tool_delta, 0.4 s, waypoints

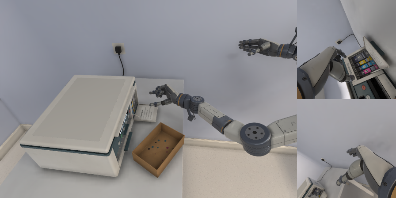R 457 420 833, -98 19 5, 4 -2 100, 96, tips 15 -12 123, 21 106 124, 4 106 125, -13 107 122, -28 104 102. L -20 568 659, -99 14 0, 1 1 -100, 47, tips 15 -4 125, 15 -89 126, 6 -44 75, -10 -40 66, -21 -39 59. Camera 1448, -4 65 76, 100 7 0

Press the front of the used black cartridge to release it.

R398498520 L500499500500499501499t500500500i501499500m500500500l500500500
